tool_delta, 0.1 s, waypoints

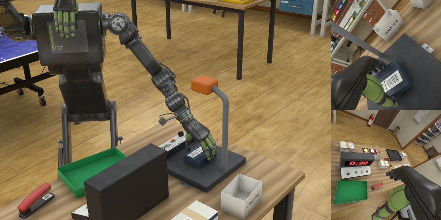R -345 438 1544, 0 100 0, 4 0 -100, 96, tips 15 -12 123, 21 106 124, 4 106 125, -13 107 122, -28 104 102. L 95 939 1499, 10 99 8, -74 2 68, 91, tips 15 4 124, 21 -103 125, 4 -102 125, -13 -98 121, -27 -95 107. Camera 1748, -2 45 90, 100 4 0

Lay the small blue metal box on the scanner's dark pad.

R499499500500500500500 L500501500500500500502t500505499i500500500m500499500r500494501l499494497
